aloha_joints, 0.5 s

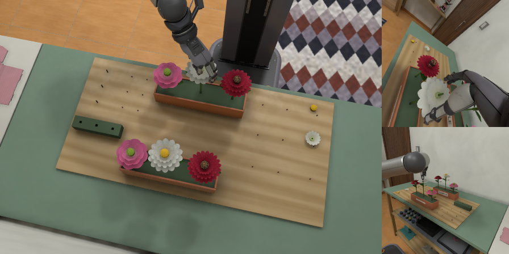R joints 141 72 46 126 -73 -49 -5, 429 -145 1018, 1 0 -100, 61 79 1, 80, tips 12 -7 104, 20 84 105, 5 85 105, -9 34 53. Torso joints 766. Base. Camera 886 -65 1859, -31 -8 -95, -21 98 -1
[2.465, 1.249, 0.806, 2.205, -1.276, -0.857, -0.087, 0.99, 0.012, -0.007, 0.104, 0.020, 0.084, 0.105, 0.005, 0.085, 0.105, -0.009, 0.034, 0.053, 0.766, 0.000, 0.000, 0.000]

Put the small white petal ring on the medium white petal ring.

[2.494, 1.204, 0.844, 2.179, -1.207, -0.888, -0.084, 1.00, 0.012, -0.008, 0.104, 0.020, 0.087, 0.105, 0.005, 0.087, 0.105, -0.009, 0.033, 0.055, 0.766, 0.000, 0.000, 0.000]
